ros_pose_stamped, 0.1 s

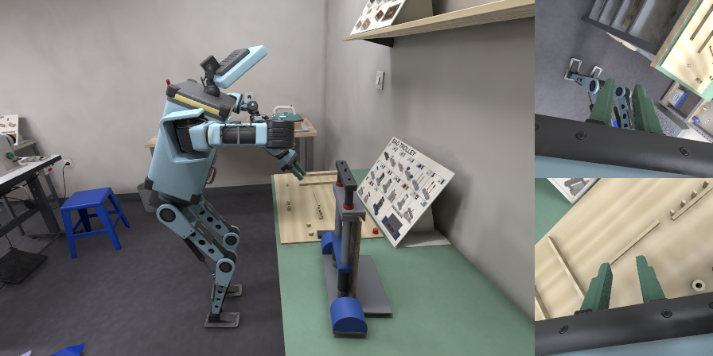R 478 -103 900, 62 -17 -77, -44 -88 -16, 31. L 292 457 935, 20 -55 -81, 29 -76 58, 23. Base. Camera 337 -1248 1403, -1 91 -40, 100 -2 -7
right_pose: {position: {x: 0.4783, y: -0.1034, z: 0.8998}, orientation: {x: 0.909, y: -0.241, z: 0.341, w: 0.004}}
right_gripper: {position: 0.0311}
left_pose: {position: {x: 0.2920, y: 0.4566, z: 0.9348}, orientation: {x: 0.936, y: 0.172, z: 0.053, w: 0.301}}
left_gripper: {position: 0.0233}
base: {forward: 0.0000, left: 0.0000, turn_left: 0.000}

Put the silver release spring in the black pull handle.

right_pose: {position: {x: 0.4557, y: -0.0534, z: 0.8774}, orientation: {x: 0.925, y: -0.232, z: 0.302, w: 0.014}}
left_pose: {position: {x: 0.2919, y: 0.4567, z: 0.9344}, orientation: {x: 0.936, y: 0.172, z: 0.052, w: 0.302}}
